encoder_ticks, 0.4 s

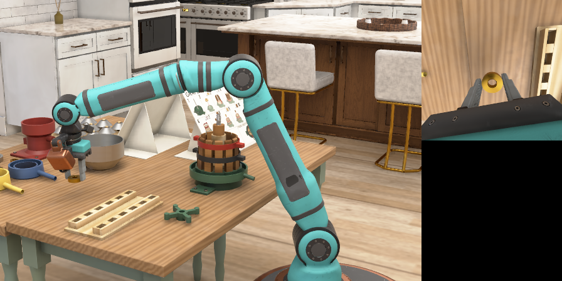R joints -20 20 86 -6 75 -70, 799 252 88, 1 -10 -99, -100 -4 0, 43. Camera -358 1987 798, 35 -89 -28, -93 -37 0
1815,2272,3031,1980,2905,1248,43

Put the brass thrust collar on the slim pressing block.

1856,2150,3115,1979,2939,1197,33
